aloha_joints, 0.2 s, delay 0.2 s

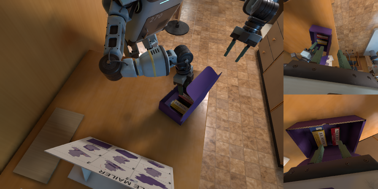R joints 87 46 -66 114 62 -89 47, 506 -200 872, 25 7 -97, -24 97 1, 47. L joints 119 22 -82 81 102 -73 -25, 577 8 1025, 6 -47 -88, 99 12 1, 45. Torso joints 410. Base. Camera 752 -691 1544, -44 37 -82, 64 77 1
[2.073, 0.382, -1.434, 1.408, 1.783, -1.277, -0.434, 0.41, 1.518, 0.799, -1.151, 1.984, 1.078, -1.559, 0.824, 0.43, 0.410, 0.000, 0.000, 0.000]

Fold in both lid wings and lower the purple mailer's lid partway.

[2.063, 0.371, -1.436, 1.395, 1.778, -1.268, -0.428, 0.41, 1.550, 1.106, -1.034, 1.862, 1.447, -1.408, 0.015, 0.43, 0.410, 0.000, 0.000, 0.000]
